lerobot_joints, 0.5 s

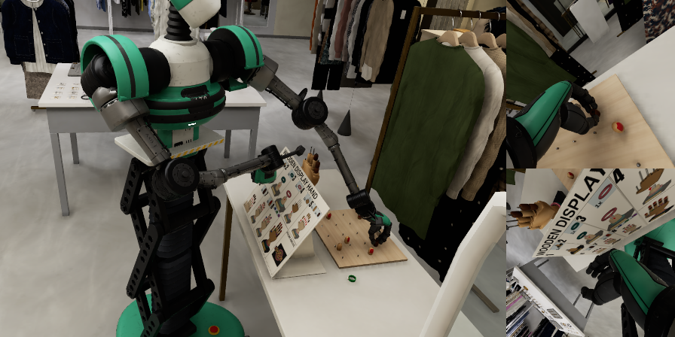R joints 41 -7 -87 80 82 -64 95, 99 292 260, -88 46 -12, 22 18 -96, 28, tips 15 25 124, 21 69 125, 4 68 125, -12 69 122, -28 71 109. L joints 55 37 -116 36 46 -36 114, 489 529 37, 3 7 -100, -45 -89 -8, 10, tips 15 -32 124, 23 -58 125, 6 -57 125, -10 -40 60, -21 -40 54. Torso joints 454. Base. Camera 909 -697 937, -57 67 -48, 72 69 10
{"right_j1.pos": 40.6, "right_j2.pos": -7.0, "right_j3.pos": -86.9, "right_j4.pos": 80.2, "right_j5.pos": 82.0, "right_j6.pos": -64.0, "right_j7.pos": 95.2, "right_grip.pos": 29, "right_thumb_x.pos": 15.0, "right_thumb_y.pos": 25.3, "right_thumb_z.pos": 124.3, "right_index_x.pos": 21.0, "right_index_y.pos": 68.5, "right_index_z.pos": 125.4, "right_middle_x.pos": 4.1, "right_middle_y.pos": 68.1, "right_middle_z.pos": 124.9, "right_ring_x.pos": -12.4, "right_ring_y.pos": 68.6, "right_ring_z.pos": 121.7, "right_little_x.pos": -27.6, "right_little_y.pos": 70.9, "right_little_z.pos": 109.2, "left_j1.pos": 54.8, "left_j2.pos": 37.5, "left_j3.pos": -115.6, "left_j4.pos": 36.0, "left_j5.pos": 45.7, "left_j6.pos": -36.4, "left_j7.pos": 113.7, "left_grip.pos": 10, "left_thumb_x.pos": 15.5, "left_thumb_y.pos": -32.3, "left_thumb_z.pos": 123.6, "left_index_x.pos": 23.4, "left_index_y.pos": -57.6, "left_index_z.pos": 124.6, "left_middle_x.pos": 6.3, "left_middle_y.pos": -56.9, "left_middle_z.pos": 124.7, "left_ring_x.pos": -9.5, "left_ring_y.pos": -39.9, "left_ring_z.pos": 60.0, "left_little_x.pos": -20.7, "left_little_y.pos": -39.8, "left_little_z.pos": 54.1, "t1.pos": 454.0, "forward.pos": 0.0, "left.pos": 0.0, "turn_left.pos": 0.0}

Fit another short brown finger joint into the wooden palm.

{"right_j1.pos": 40.6, "right_j2.pos": -7.0, "right_j3.pos": -86.9, "right_j4.pos": 80.2, "right_j5.pos": 81.9, "right_j6.pos": -64.0, "right_j7.pos": 95.2, "right_grip.pos": 29, "right_thumb_x.pos": 15.0, "right_thumb_y.pos": 25.1, "right_thumb_z.pos": 124.3, "right_index_x.pos": 20.9, "right_index_y.pos": 68.6, "right_index_z.pos": 125.4, "right_middle_x.pos": 4.1, "right_middle_y.pos": 68.3, "right_middle_z.pos": 125.3, "right_ring_x.pos": -12.5, "right_ring_y.pos": 68.6, "right_ring_z.pos": 121.8, "right_little_x.pos": -27.6, "right_little_y.pos": 71.3, "right_little_z.pos": 109.2, "left_j1.pos": 59.4, "left_j2.pos": 44.0, "left_j3.pos": -116.0, "left_j4.pos": 47.6, "left_j5.pos": 41.8, "left_j6.pos": -40.4, "left_j7.pos": 115.9, "left_grip.pos": 0, "left_thumb_x.pos": 14.9, "left_thumb_y.pos": -37.3, "left_thumb_z.pos": 122.3, "left_index_x.pos": 23.0, "left_index_y.pos": -55.6, "left_index_z.pos": 124.1, "left_middle_x.pos": 6.1, "left_middle_y.pos": -53.9, "left_middle_z.pos": 123.7, "left_ring_x.pos": -9.6, "left_ring_y.pos": -39.9, "left_ring_z.pos": 57.8, "left_little_x.pos": -21.0, "left_little_y.pos": -40.8, "left_little_z.pos": 51.9, "t1.pos": 454.0, "forward.pos": 0.0, "left.pos": 0.0, "turn_left.pos": 0.0}
